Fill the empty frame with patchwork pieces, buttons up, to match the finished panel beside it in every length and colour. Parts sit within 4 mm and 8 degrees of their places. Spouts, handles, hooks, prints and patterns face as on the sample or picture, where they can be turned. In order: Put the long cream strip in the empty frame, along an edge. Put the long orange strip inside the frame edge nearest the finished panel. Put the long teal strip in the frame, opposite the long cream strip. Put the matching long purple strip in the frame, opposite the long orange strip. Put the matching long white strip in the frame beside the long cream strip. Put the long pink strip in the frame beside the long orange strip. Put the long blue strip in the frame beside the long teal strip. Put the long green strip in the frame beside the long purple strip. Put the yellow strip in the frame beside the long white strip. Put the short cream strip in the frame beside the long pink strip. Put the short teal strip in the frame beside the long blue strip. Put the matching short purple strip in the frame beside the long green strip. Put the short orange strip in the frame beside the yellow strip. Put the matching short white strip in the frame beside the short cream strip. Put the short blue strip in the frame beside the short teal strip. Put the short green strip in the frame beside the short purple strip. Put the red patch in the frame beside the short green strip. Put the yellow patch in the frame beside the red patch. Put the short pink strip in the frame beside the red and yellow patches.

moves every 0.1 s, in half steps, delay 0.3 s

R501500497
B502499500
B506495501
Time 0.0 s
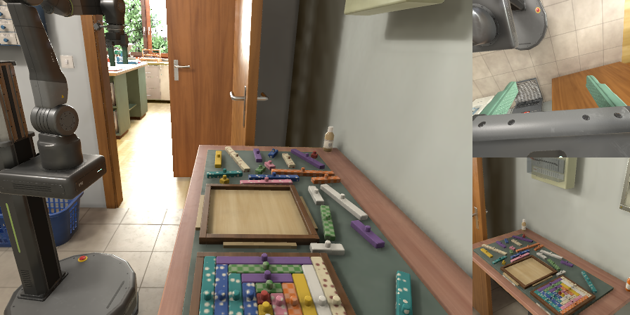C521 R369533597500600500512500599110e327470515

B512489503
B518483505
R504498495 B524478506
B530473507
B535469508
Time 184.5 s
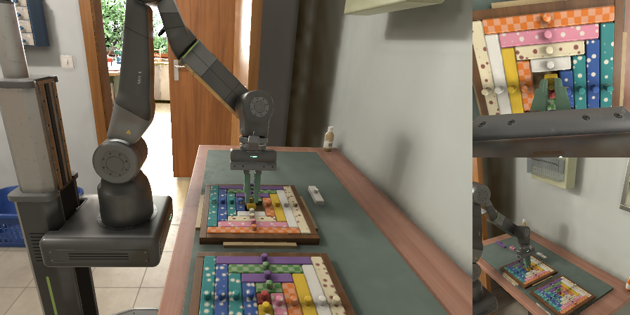C521 R510597413501598479400500497010e448473438

R496504498504500500506
hold
R497500502
R498500501
hold
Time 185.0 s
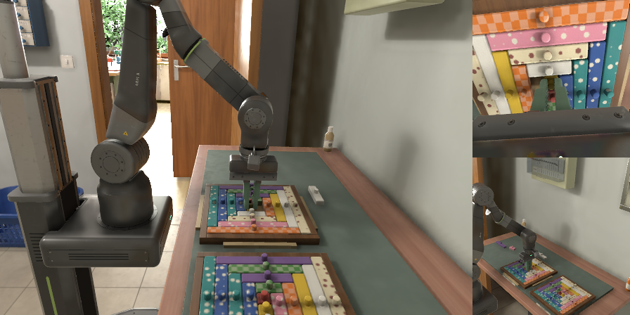C521 R510600412500600500400500496010e451473434

hold
hold
hold
R498484501
R499468503500502500510
R501458513500510500500
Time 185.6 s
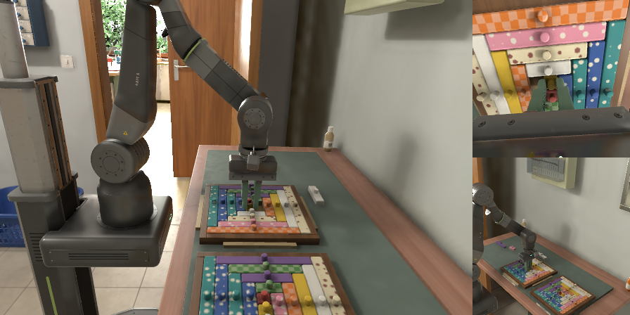C521 R510600412500600499400500497016e451473434

R506456529500518500500
R512464551500526500500
R517474569503534501500
R521484581503536501500
R523492584500536500500
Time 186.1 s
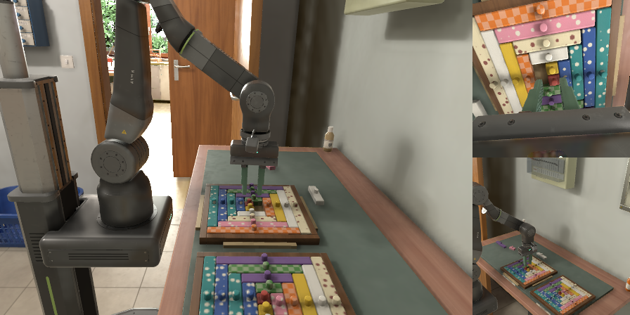C521 R511590416500600499400500507026e444472436

R522496585500536500500
R522498585502536499500
R522500585502536499500
R522500585500536500500
R522500585501534502500
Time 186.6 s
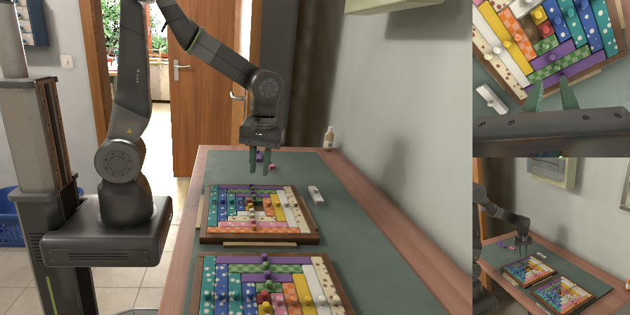C521 R517587439500600499408500540026e443472441

R523500584502534499500
R522500582502536499500
R521498583502536499500
R521502583502536499500
R521504583502536499500
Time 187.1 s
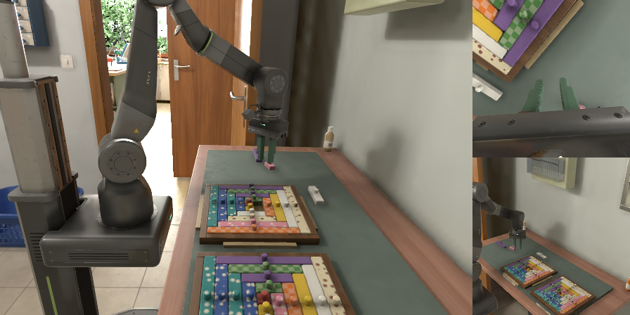C521 R523587463500600499427501568026e449474448

R520506575503536501500
R515510563503534501500
R510514543500528500500
R506514525500520500500
R502508511502510499500
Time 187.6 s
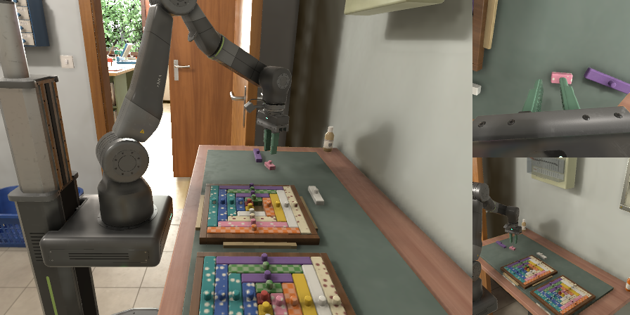C521 R529589485500600500454500589026e457477458

hold
hold
R499498498500500500500
hold
R499502498
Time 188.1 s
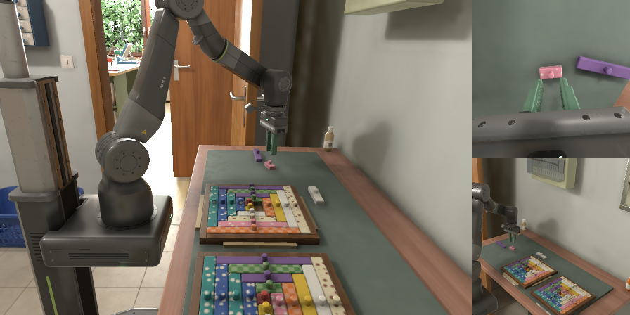C521 R531591490500600500466500594026e460479462

R496514498
R498528497
R499534498
R499534498
R497526499
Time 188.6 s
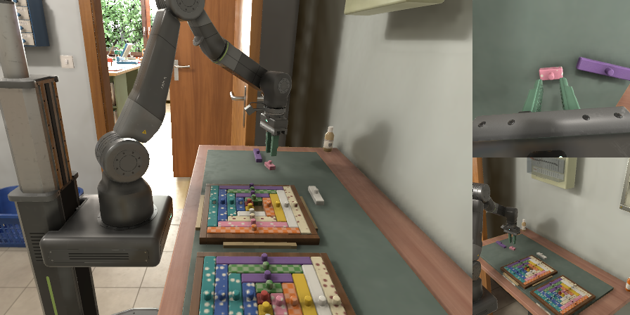C521 R530593490500600500466500594026e461480462

R497518499
R499508498
hold
hold
R497498499500500500483
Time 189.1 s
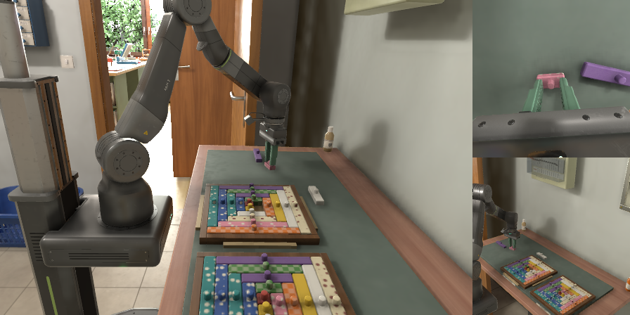C521 R530601490500600500466500594026e465482465

hold
hold
hold
hold
R498498497500500500497
hold
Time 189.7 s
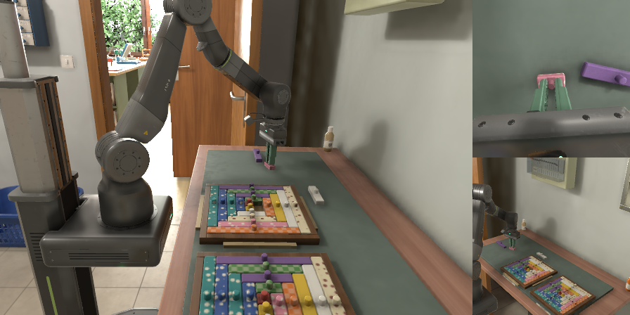C521 R531601490500600500466500594010e465482465

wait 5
R498498497
hold
hold
hold
R497490499
R497480499
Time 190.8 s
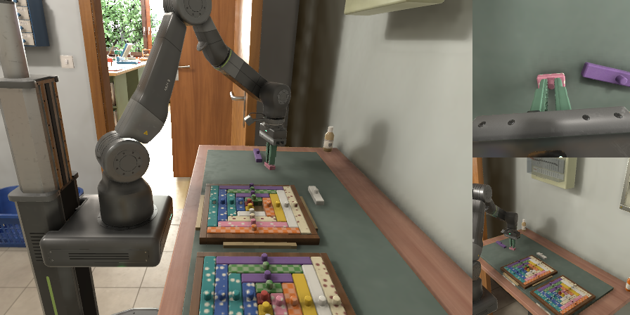C521 R530601490500600500466500594010e465482465

R499468498
R497462495
R495464480501504497500
R490470461499506494500
R485476434498508492500
